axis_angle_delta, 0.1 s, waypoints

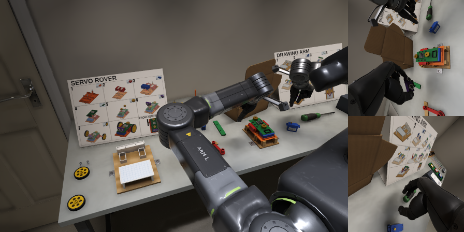R 428 -500 110, 0 0 -100, 19 -98 0, 36, tips 15 22 124, 24 72 125, 6 72 125, -10 40 66, -22 39 60. L 456 -180 150, 30 17 -94, -47 88 1, 24, tips 15 -20 124, 16 -73 125, 6 -45 63, -10 -42 56, -22 -42 51. Base. Camera -22 424 667, 70 -42 -57, -54 -84 -4

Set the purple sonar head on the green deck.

right position: 0.0 0.0 0.0; gripper: 3.5; thumb: 0.0 0.0 0.0; index: 0.0 0.0 0.0; middle: 0.0 0.0 0.0; ring: 0.0 0.0 0.0; little: 0.0 0.0 0.0
left position: -3.8 -5.9 -0.8; rotation: -0.02 0.01 -1.00 24.8; gripper: 0.9; thumb: 0.2 -2.5 -0.7; index: 0.2 2.4 -0.7; middle: 0.0 0.0 0.0; ring: 0.0 0.0 0.0; little: 0.0 0.0 0.0
base: 0.0 0.0 0.0
